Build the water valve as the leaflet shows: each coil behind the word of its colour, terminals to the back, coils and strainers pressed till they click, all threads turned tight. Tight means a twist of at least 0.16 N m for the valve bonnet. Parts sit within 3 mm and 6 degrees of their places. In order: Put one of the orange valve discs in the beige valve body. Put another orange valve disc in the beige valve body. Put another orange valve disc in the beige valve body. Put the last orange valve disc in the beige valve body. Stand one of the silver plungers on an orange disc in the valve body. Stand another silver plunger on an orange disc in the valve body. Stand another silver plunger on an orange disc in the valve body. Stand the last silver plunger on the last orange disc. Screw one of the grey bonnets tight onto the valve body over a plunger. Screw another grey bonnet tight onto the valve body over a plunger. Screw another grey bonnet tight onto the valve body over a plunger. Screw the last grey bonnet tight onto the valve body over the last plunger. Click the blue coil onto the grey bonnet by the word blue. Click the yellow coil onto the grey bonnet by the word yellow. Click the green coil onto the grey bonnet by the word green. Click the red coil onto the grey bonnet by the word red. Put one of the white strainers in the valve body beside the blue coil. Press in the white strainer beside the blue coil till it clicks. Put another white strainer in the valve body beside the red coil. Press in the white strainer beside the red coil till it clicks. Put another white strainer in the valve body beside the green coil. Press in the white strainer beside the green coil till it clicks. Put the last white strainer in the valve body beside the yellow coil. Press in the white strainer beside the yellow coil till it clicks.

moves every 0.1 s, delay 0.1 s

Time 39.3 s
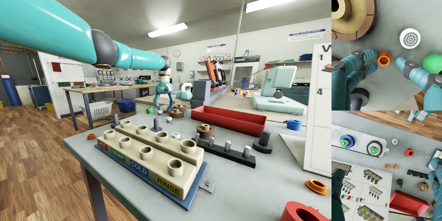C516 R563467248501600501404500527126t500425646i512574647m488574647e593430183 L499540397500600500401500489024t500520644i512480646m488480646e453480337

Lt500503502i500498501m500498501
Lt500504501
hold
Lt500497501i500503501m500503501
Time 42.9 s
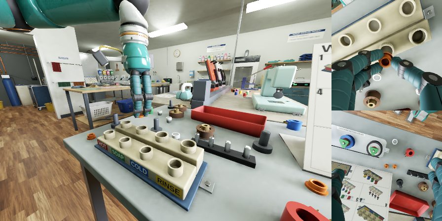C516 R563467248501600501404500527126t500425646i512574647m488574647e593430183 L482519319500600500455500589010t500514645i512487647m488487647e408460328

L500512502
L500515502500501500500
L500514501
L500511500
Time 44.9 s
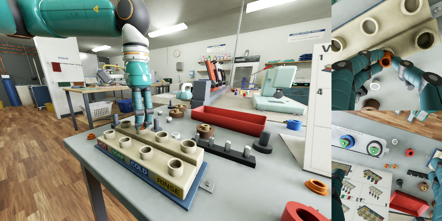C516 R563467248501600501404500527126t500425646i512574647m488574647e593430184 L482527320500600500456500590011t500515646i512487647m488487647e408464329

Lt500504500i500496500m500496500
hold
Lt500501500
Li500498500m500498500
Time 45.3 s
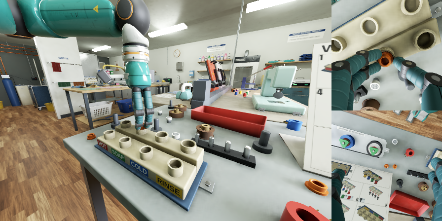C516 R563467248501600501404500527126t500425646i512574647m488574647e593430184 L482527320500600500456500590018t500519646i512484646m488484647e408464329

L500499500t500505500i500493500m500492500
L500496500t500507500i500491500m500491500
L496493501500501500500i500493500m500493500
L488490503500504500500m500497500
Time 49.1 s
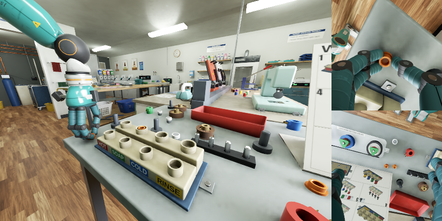C516 R563467248501600501404500527126t500425646i512574647m488574647e593430183 L440541330500600500506500600011t500515646i512487647m488486647e390433302

Lt500494497i500503498m500503498
Lt500493497i500503498m500503498
Li500505498m500505498
L500496500
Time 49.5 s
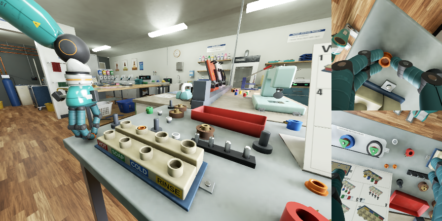C516 R563467248501600501404500527126t500425646i512574647m488574647e593430183 L440541330500600500506500600010t500513645i512487647m488486647e390433302

L500489500
L500479500500498500500
L503470500500495500500
L514463500500491500500
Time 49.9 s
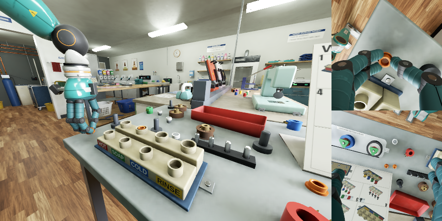C516 R563467248501600501404500527126t500425646i512574647m488574647e593430183 L440534330500600500504500600010t500513645i512487647m488486647e390431299

L525460500500489500500e497501498
L538469501500489500500
L548483501499489500500
L546494500499489500500
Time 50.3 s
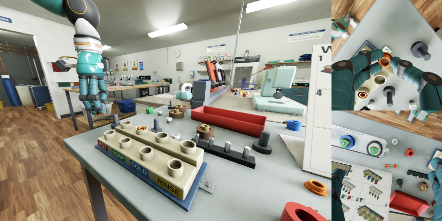C516 R563467248501600501404500527126t500425646i512574647m488574647e593430183 L453520330500600501488499599010t500513645i512487647m488486646e389432299

L538498501500489500500
L526500500500491499500
L516500500500493499500
L508500500
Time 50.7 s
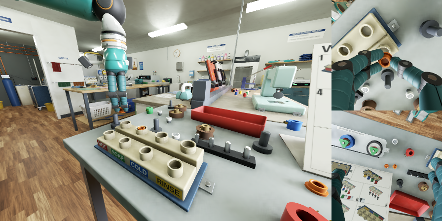C516 R563467248501600501404500527126t500425646i512574647m488574647e593430183 L467519330500600500474500597010t500513645i512487647m488486646e395445315

L503501500500499500500
hold
hold
L498506499
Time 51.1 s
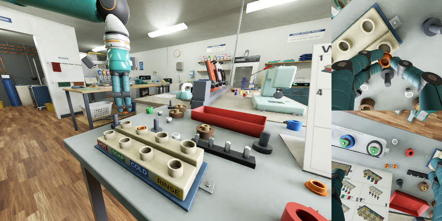C516 R563467248501600501404500527126t500425646i512574647m488574647e593430183 L469519330500600500472500596010t500513645i512487647m488486646e396448317

L498513498
L499516499
L499515499
L500511500
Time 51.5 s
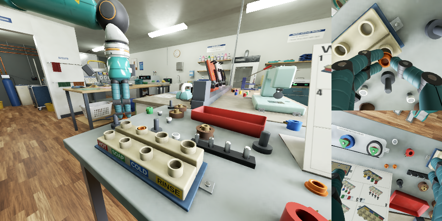C516 R563467248500600501404500527126t500425646i512574647m488574647e593430183 L468524330500600500472500596010t500513645i512487647m488486646e396449317

L500508500
L500505500
L500504500
L500503500
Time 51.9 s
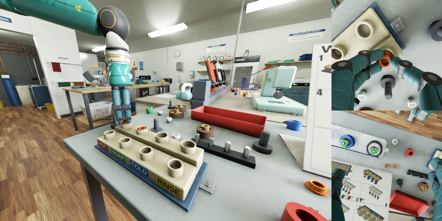C516 R563467248501600501404500527126t500425646i512574647m488574647e593430183 L468527329500600500472500596010t500513645i512487647m488486646e396450318

L500502500
hold
hold
L500500500
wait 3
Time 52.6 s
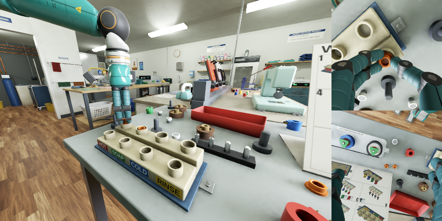C516 R563467248500600501404500527126t500425646i512574647m488574647e593430183 L468527329500600500472500596009t500513645i512488647m488486646e397450318

R503502496t500506500i500494500m500494500 Lt500497499i500503499m500503499
R508504492499500500500t500512500i500488500m500488500 Lt500499500i500501500m500501500
R513507488t500511500i500489500m500489500 L500497500t500501500i500499500m500499500
R516510484t500509499i500490499m500490499 L501494500t500503500i500497500m500497500
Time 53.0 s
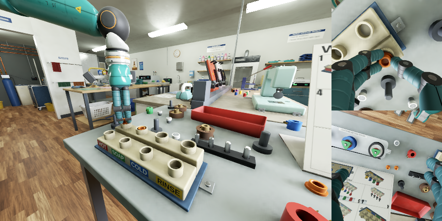C516 R565468246500600500404500527114t500434646i512565647m488565647e594431182 L468527329500600500472500596010t500514646i512487647m488485647e397450318

R521512479t500507500i500489500m500489500 L508487497500502500500t500504500i500496500m500496500
R524513476t500506500i500489500m500489500 L518482492500504500500t500507500i500493500m500493500
R526514474t500506500i500488500m500488500 L533485485500505500500t500509500i500490500m500492500
R526515474t500507500i500489500m500489500e503510465 L546491480499507500500t500508500
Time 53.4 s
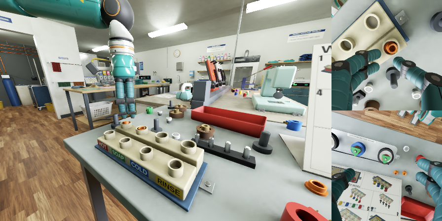C516 R573473238500600500404500527095t500442646i512554647m488554647e597436171 L472522328500600500475500597019t500518646i512483647m488481647e398452320

R526516475t500507500i500489500m500489500e500508465 L553497477499508500500
R526515475t500508500i500488500m500488500 L556499475500507500500
R525514474t500508500i500489500m500489500 L558500473500507500500
R524514476t500509500i500495500m500495500 L559501473500508500500
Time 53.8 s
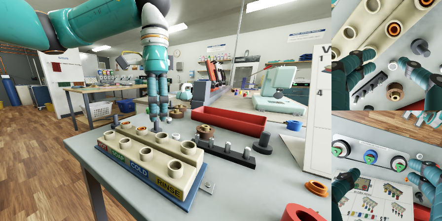C516 R585480225500600500404500527070t500451646i512539647m488539647e598440155 L497520317500600500487500599033t500526646i512475647m488475647e421472334

R520511480t500509500i500496500m500496500 L558501473500508500500e570506506
R515508485t500509500 L557501474500507500500e566497499
R510506489t500503499i500495499m500495499 L558500474499507499500e565495493
R507503493t500518496i500485497m500485497 L558499474499507499500e561491488
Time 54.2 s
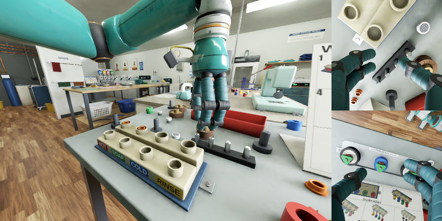C516 R593485217500600500404500527055t500462646i512534647m488534647e596444145 L522520305499600500498500600034t500526646i512475647m488475647e452476337

R503503497t500503500i500498500m500498500 L557501474500508499500e559493483
Rt500501501i500504501m500504501 L557501474500508499500
R500500500 L555503475500507499500
L552506477500507499500
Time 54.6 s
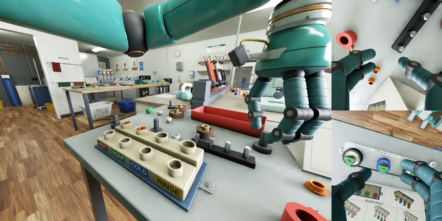C516 R594485216500600500404500527044t500468645i512529646m488529646e596444143 L544520295499600500508500600034t500526646i512475647m488475647e479474330

L540513483500508499500
L528518488500508499500
L515518494500506499500
L506514498500504499500
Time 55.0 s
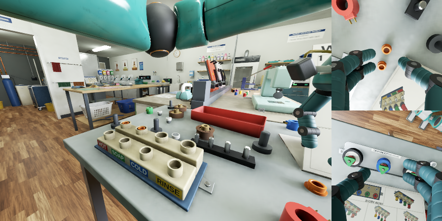C516 R594485216500600500404500527049t500466646i512533647m488533647e596444143 L563526286499600500521500598034t500526646i512475647m488475647e495476319

L501508499500503499500
hold
L500500500500500500500
hold
hold
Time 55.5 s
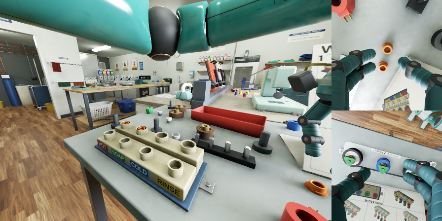C516 R594485216500600500404500527050t500466646i512533647m488533647e596444143 L564529286500600500524500597034t500526646i512475647m488475647e496478318

L500506502
L500513503
L500518503
L500520502
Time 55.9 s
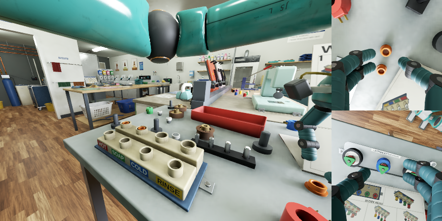C516 R594485216500600500404500527050t500466646i512533647m488533647e596444143 L564532287500600500524500597034t500526646i512475647m488475647e496479318

L500518501
L500515500t500496500i500503500m500503500
L500511500t500496499i500503499m500503499
L500507500t500497500i500503500m500503500
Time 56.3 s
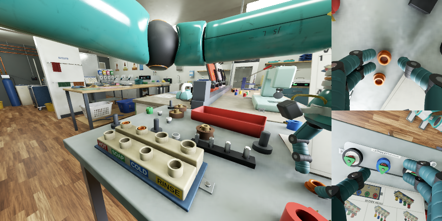C516 R594485216500600500404500527050t500466646i512533647m488533647e596444143 L564540287500600500524500597031t500524646i512476647m488476647e495483318

L500503500t500497499i500502499
Lt500501500i500499500m500499500
Lt500501500i500500501m500501500
Lt500501500
Lt500496500i500503500m500504500
Li500506499m500505500
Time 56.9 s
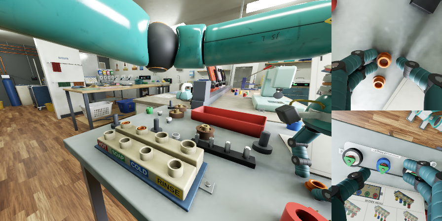C516 R594485216500600500404500527050t500466646i512533647m488533647e596444143 L564541287500600500524500597028t500523645i512478647m488478646e495484318

Lt500496500
Lt500496500i500505500m500505500
Lt500496500i500504500m500505500
Lt500496500i500504500m500505500
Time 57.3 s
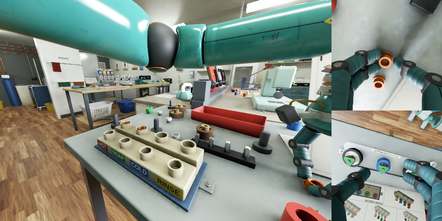C516 R594485216500600500404500527050t500466646i512533647m488533647e596444143 L564541287500600500524500597016t500518645i512484646m488484646e495484318

Lt500496500i500505500m500505500
Lt500499500i500501500m500501500
Lt500497499i500502499m500503499
Lt500495498i500503499m500504498
L500500500i500503499
L500496500t500494498i500504499m500505498
L500489500m500504499
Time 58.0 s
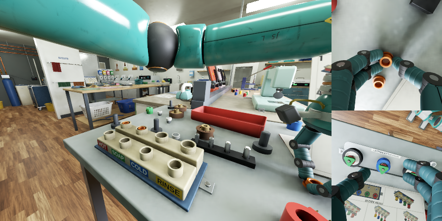C516 R594485216500600500404500527050t500466646i512533647m488533647e596444143 L564541287500600500524500597011t500516645i512486646m488487647e495484318

L499479500500498500500
L496470501500497500500
L487462504500495500500
L476459509500494500500
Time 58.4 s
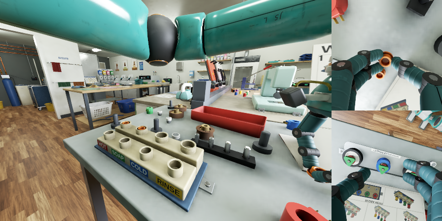C516 R594485216500600500404500527050t500466646i512533647m488533647e596444143 L563534287500600500522500598010t500515645i512487647m488487647e495480319

L460470514500494500500
L447483518500494501500
L441494520499493501500
L440498521499493501500
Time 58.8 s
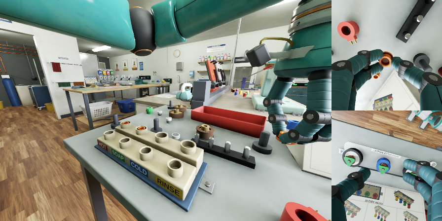C516 R594485216500600500404500527050t500466646i512533647m488533647e596444143 L550520292501600501514499599010t500515645i512487647m488487647e482473328

L440500520500494501500
L440501519500494501500
L442501519500494501500
L446500519500494501500
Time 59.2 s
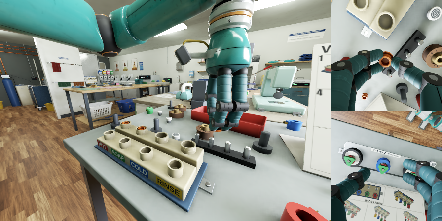C516 R594485216500600500404500527050t500466646i512533647m488533647e596444143 L521519302501600500502500600010t500515645i512487647m488487647e455472337

L455500516500494501500
L464500512500494500500
L475500508500494501500
L485500505500496501500
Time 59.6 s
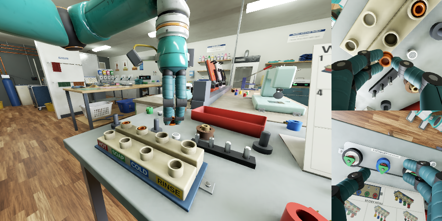C516 R594485216500600500404500527050t500466646i512533647m488533647e596444143 L503519308500600500494500600010t500515645i512487647m488487647e431468336

L493501502
L498500501500499500500
hold
hold
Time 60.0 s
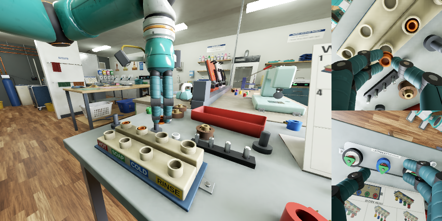C516 R594485216500600500404500527050t500466646i512533647m488533647e596444143 L496519310500600500489500599010t500515645i512487647m488487647e426466335

L501506500
L501512500
L500514500
L500513500
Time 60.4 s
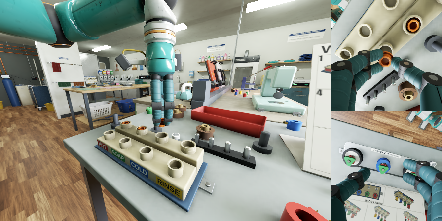C516 R594485216500600500404500527050t500466646i512533647m488533647e596444143 L497521310500600500489500599010t500515645i512487647m488487647e426468336

L500511500
L500508500
L500505501
L500504501
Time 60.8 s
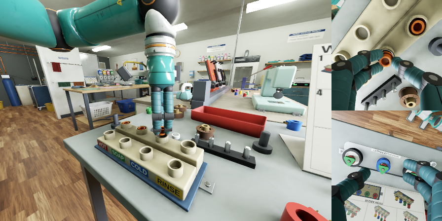C516 R594485216500600500404500527050t500466646i512533647m488533647e596444143 L497526310500600500489500599010t500515645i512487647m488487647e426470336

L500504500
L500503500
L500502500
hold
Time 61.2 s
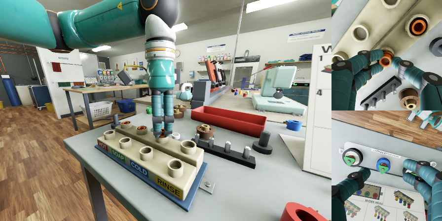C516 R594485216500600500404500527050t500466646i512533647m488533647e596444143 L497528310500600500489500599010t500515645i512487646m488488646e426471336

hold
L500500500
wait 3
Lt500497499i500502499m500502499
Lt500499500i500501500m500501500
Lt500501500i500499500m500499500
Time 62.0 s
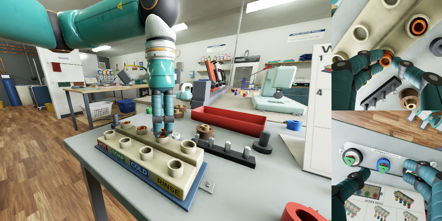C516 R594485216500600500404500527050t500466646i512533647m488533647e596444143 L497527310500600500489500599010t500515645i512487646m488487647e426471336

Lt500503500i500497500m500497500
Lt500504500i500496500m500496500
Lt500503500
Lt500501500
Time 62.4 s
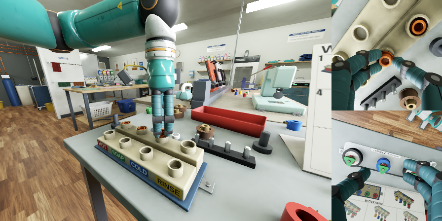C516 R594485216500600500404500527050t500466646i512533647m488533647e596444143 L497527310500600500489500599015t500517645i512485646m488485647e426471336

hold
L500499500t500505500i500493500m500491500
L500496500t500507500i500492500m500488500
L503492499500503500500m500491500
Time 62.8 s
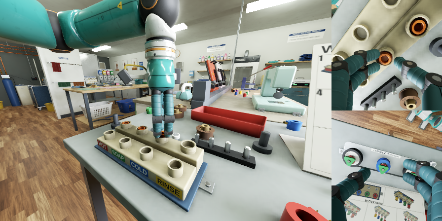C516 R594485216500600500404500527050t500466646i512533647m488533647e596444143 L497527310500600500489500599024t500521646i512480646m488480647e426471336

L510485496500510500500m500497500
L521482493500518500500
L535487488500525500500
L547493484500530500500
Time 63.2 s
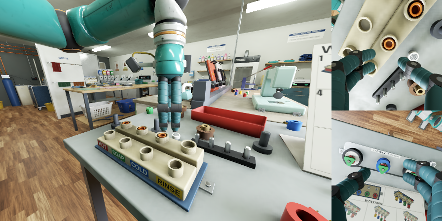C516 R594485216500600500404500527050t500466646i512533647m488533647e596444143 L503521308500600500508500600034t500526646i512475646m488474647e432470337

L553497481500531500500
L554499480500531500500
L555500480500530499500
L556500480500531499500
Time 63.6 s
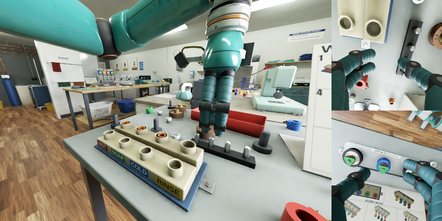C516 R594485216500600500404500527050t500466646i512533647m488533647e596444143 L526520300499600500552501585034t500526646i512475646m488475647e458475336

L556500480500531499500
L556500480500531499500
L555501481500531498500
L554502481500530498500
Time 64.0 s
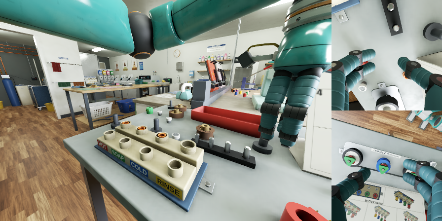C516 R594485216500600500404500527050t500466646i512533647m488533647e596444143 L550520291499600500585501552034t500526646i512475646m488475647e483475327

L553505482500531499500
L547509484500531499500
L535515489500530498500
L523518493500529498500
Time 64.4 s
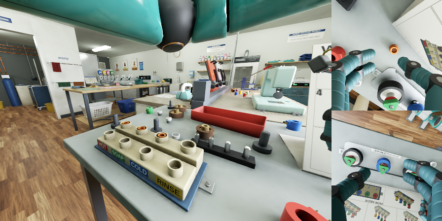C516 R594485216500600500404500527050t500466646i512533647m488533647e596444143 L571522283499600500600501509034t500526646i512475646m488475647e502474313

L511517497500524498500
L504512499500517498500
L500506500500509499500
L500501500
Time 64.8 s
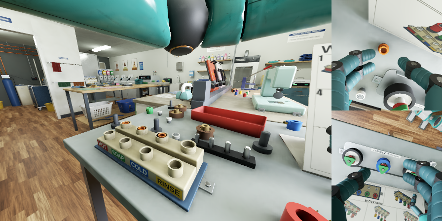C516 R594485216500600500404500527050t500466646i512533647m488533647e596444143 L576529281500600500597500477034t500526646i512475646m488475647e506477308

hold
hold
L499506500
L498513500
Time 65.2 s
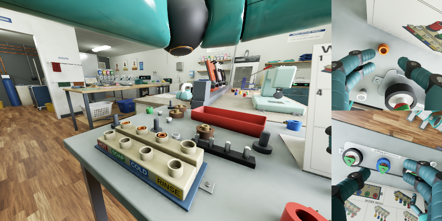C516 R594485216500600500404500527050t500466646i512533647m488533647e596444143 L576529281500600500597500476034t500526646i512475646m488475647e506477308

L497519500
L498520500
L499519500
L499515499t500497500i500503500m500504500
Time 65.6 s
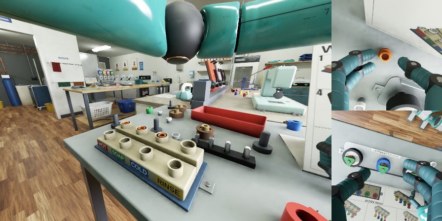C516 R594485216500600500404500527050t500466646i512533647m488533647e596444143 L575537281500600500597500476034t500526646i512475646m488475647e505481309

L499510499t500497499i500502499m500502499
L500506500t500497500i500503500m500503500
Lt500498500
L500502500t500495499i500503500m500504500
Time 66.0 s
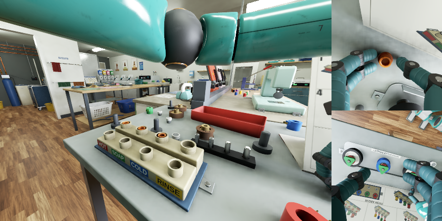C516 R594485216500600500404500527050t500466646i512533647m488533647e596444143 L575541281500600500597500476029t500523645i512477646m488477646e505483309

Lt500499500i500501500m500501500
Lt500501500
Lt500498500i500503500m500503500
Lt500496500i500504500m500504500
Lm500504500
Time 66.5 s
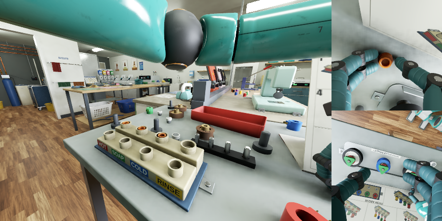C516 R594485216500600500404500527050t500466646i512533647m488533647e596444143 L575541281500600500597500476024t500521645i512479646m488479646e505483309

Lt500496500i500504500m500504500
Lt500496500i500504500m500504500
Lm500504500
Lt500501500i500504500m500499500
